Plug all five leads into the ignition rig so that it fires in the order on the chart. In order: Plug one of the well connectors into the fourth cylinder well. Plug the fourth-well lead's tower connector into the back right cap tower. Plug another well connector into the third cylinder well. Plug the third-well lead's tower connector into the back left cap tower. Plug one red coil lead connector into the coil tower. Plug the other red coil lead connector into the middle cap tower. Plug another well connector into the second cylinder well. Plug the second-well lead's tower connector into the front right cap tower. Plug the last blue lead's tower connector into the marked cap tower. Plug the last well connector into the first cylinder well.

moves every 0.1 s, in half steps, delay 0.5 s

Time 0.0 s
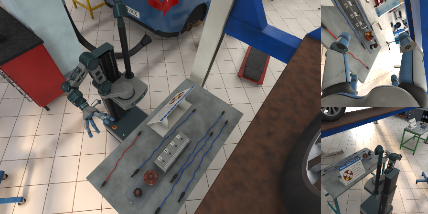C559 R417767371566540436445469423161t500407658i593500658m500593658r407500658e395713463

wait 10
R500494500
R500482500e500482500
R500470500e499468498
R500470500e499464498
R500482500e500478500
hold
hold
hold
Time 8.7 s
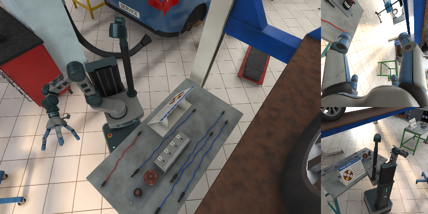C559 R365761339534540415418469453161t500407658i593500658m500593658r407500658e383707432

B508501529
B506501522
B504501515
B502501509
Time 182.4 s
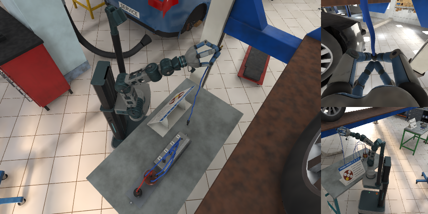C559 R577647423593466516464433566010t500479655i519500655m500508650r491500650e456707414

Rt499524486i466495476
Rt499524486i466495476
Rt499524486i466495476
Rt499524486i466495476
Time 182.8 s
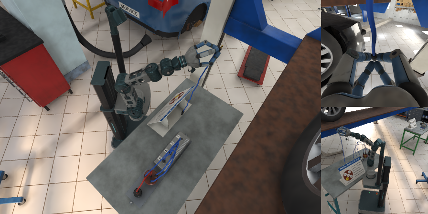C559 R577647423593466516464433566010t500479655i519500655m500508650r491500650e456707414

Rt499524486i466495476
Rt499524486i466495476
Rt499524486i467495476
Rt499524486i467495477
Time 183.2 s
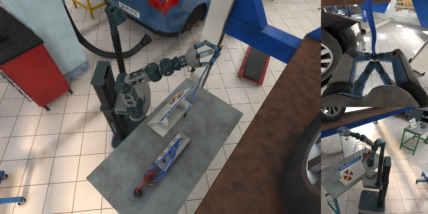C559 R577647423593466516464433566010t500479655i519500655m500508650r491500650e456707414

Rt499524486i467495477
Rt499524486i467495477
Rt499524486i467495477
Rt499524486i467495477
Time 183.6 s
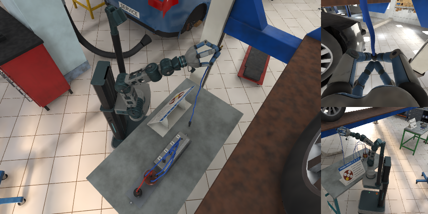C559 R577647423593466516464433566010t500479655i519500655m500508650r491500650e456707414

Rt499524486i467495477
Rt499524486i467495477
Rt499524486i467494477
Rt499524486i467494477
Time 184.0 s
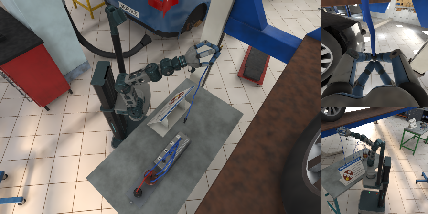C559 R577647423593466516464433566010t500479655i519500655m500508650r491500650e456707414

Rt499524486i467494477
Rt499524486i467494477
Rt499524486i467494477
Rt499524486i467494477
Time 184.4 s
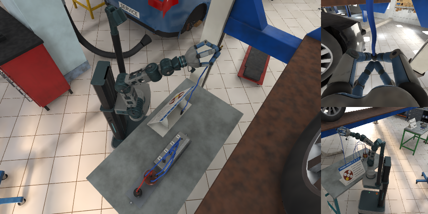C559 R577647423593466516464433566010t500479655i519500655m500508650r491500650e456707414

Rt499524486i467494477
Rt499524486i467494477
Rt499524486i467494477
Rt499524486i467494477
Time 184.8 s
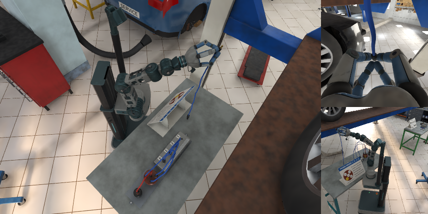C559 R577647423593466516464433566010t500479655i519500655m500508650r491500650e456707414

Rt499524486i467494477
Rt499524486i467494477
Rt499524486i467494477
Rt499524486i467494478
